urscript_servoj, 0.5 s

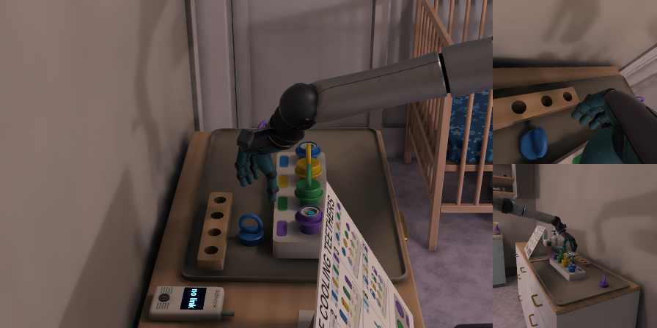R joints -56 94 -75 64 53 52 61, 669 165 120, -1 -1 -100, 60 -80 0, 65, tips 15 6 124, 21 87 126, 4 86 126, -12 87 122, -28 89 109. Torso joints 892. Base. Camera 665 1368 839, 2 -87 -48, -100 0 -4
servoj([-0.9809, 1.6411, -1.3032, 1.1105, 0.9302, 0.9096, 1.0661])
rq_move(82)
set_thumb([0.015, 0.006, 0.124])
set_index([0.021, 0.087, 0.126])
set_middle([0.004, 0.086, 0.126])
set_ring([-0.012, 0.087, 0.122])
set_little([-0.028, 0.089, 0.109])
set_torso([0.892])
set_base([0.000, 0.000, 0.0000])

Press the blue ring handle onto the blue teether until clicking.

servoj([-0.8933, 1.7370, -1.3522, 0.8941, 0.9201, 1.0244, 1.2898])
rq_move(81)
set_index([0.021, 0.086, 0.126])
set_ring([-0.012, 0.088, 0.122])
set_little([-0.028, 0.089, 0.110])
